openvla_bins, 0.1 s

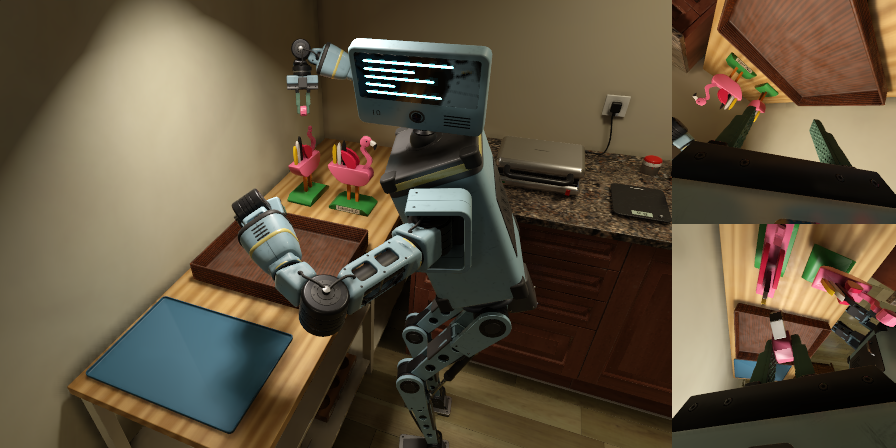R -119 -415 1710, 2 97 24, 100 -4 8, 22. L -186 -18 1302, 5 9 99, -94 35 2, 77. Base. Camera 1010, -3 -83 -56

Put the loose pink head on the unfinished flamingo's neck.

130 122 145 132 147 136 0 128 128 128 128 128 128 177 128 128 128
